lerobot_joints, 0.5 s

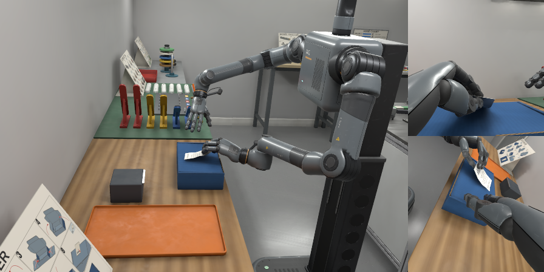R joints 15 72 -30 100 101 -58 -62, 494 -341 115, 1 -4 -100, 30 95 -4, 47, tips 72 87 86, 33 143 96, 6 157 97, -22 148 93. L joints 10 25 -65 102 98 47 -43, 475 -84 112, 65 -61 -45, -68 -21 -70, 1, tips 17 -43 123, 24 -55 124, 6 -66 124, -15 -70 121. Torso joints 769. Base. Camera 665 1212 693, -12 -92 -37, -99 10 5
{"right_j1.pos": 14.7, "right_j2.pos": 72.0, "right_j3.pos": -30.0, "right_j4.pos": 99.8, "right_j5.pos": 100.8, "right_j6.pos": -57.5, "right_j7.pos": -61.8, "right_grip.pos": 49, "right_thumb_x.pos": 71.6, "right_thumb_y.pos": 86.6, "right_thumb_z.pos": 86.2, "right_index_x.pos": 33.4, "right_index_y.pos": 143.3, "right_index_z.pos": 96.1, "right_middle_x.pos": 5.6, "right_middle_y.pos": 156.7, "right_middle_z.pos": 97.0, "right_ring_x.pos": -22.3, "right_ring_y.pos": 147.6, "right_ring_z.pos": 93.1, "left_j1.pos": 9.9, "left_j2.pos": 25.0, "left_j3.pos": -65.4, "left_j4.pos": 102.3, "left_j5.pos": 97.5, "left_j6.pos": 47.1, "left_j7.pos": -43.5, "left_grip.pos": 1, "left_thumb_x.pos": 17.1, "left_thumb_y.pos": -42.8, "left_thumb_z.pos": 122.8, "left_index_x.pos": 24.2, "left_index_y.pos": -55.2, "left_index_z.pos": 124.4, "left_middle_x.pos": 5.6, "left_middle_y.pos": -66.2, "left_middle_z.pos": 123.9, "left_ring_x.pos": -14.6, "left_ring_y.pos": -69.9, "left_ring_z.pos": 120.5, "t1.pos": 768.7, "forward.pos": 0.0, "left.pos": 0.0, "turn_left.pos": 0.0}

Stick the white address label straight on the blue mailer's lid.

{"right_j1.pos": 14.7, "right_j2.pos": 72.1, "right_j3.pos": -30.0, "right_j4.pos": 99.9, "right_j5.pos": 100.7, "right_j6.pos": -57.5, "right_j7.pos": -61.7, "right_grip.pos": 49, "right_thumb_x.pos": 71.4, "right_thumb_y.pos": 86.8, "right_thumb_z.pos": 86.1, "right_index_x.pos": 33.7, "right_index_y.pos": 145.5, "right_index_z.pos": 92.3, "right_middle_x.pos": 5.6, "right_middle_y.pos": 156.4, "right_middle_z.pos": 97.5, "right_ring_x.pos": -22.0, "right_ring_y.pos": 147.5, "right_ring_z.pos": 93.0, "left_j1.pos": 10.4, "left_j2.pos": 20.4, "left_j3.pos": -65.5, "left_j4.pos": 99.5, "left_j5.pos": 99.2, "left_j6.pos": 50.6, "left_j7.pos": -47.0, "left_grip.pos": 0, "left_thumb_x.pos": 17.8, "left_thumb_y.pos": -43.9, "left_thumb_z.pos": 122.5, "left_index_x.pos": 24.2, "left_index_y.pos": -53.6, "left_index_z.pos": 123.7, "left_middle_x.pos": 5.6, "left_middle_y.pos": -65.6, "left_middle_z.pos": 123.8, "left_ring_x.pos": -14.8, "left_ring_y.pos": -70.3, "left_ring_z.pos": 120.6, "t1.pos": 768.6, "forward.pos": 0.0, "left.pos": 0.0, "turn_left.pos": 0.0}
